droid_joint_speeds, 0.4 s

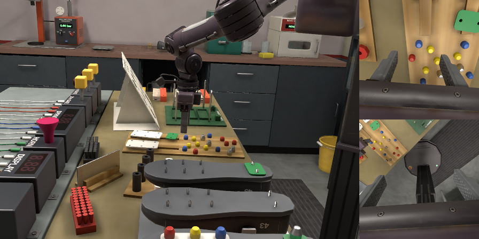R joints 148 11 -101 98 -84 56 174, 376 23 590, 0 0 -100, 0 -100 0, 110. L joints 19 65 -43 102 -72 -28 140, 373 350 98, 0 0 -100, 48 -88 0, 68. Torso joints 938. Base. Camera -238 1269 487, 54 -78 -32, -81 -58 5

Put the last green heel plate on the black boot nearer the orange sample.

[0.00, 0.00, 0.01, 0.00, 0.00, 0.00, 0.01, 0.00, 0.44, -0.69, -0.17, -0.73, -0.13, -0.26, -0.26, 0.38, 0.000, 0.000, 0.000, 0.000]
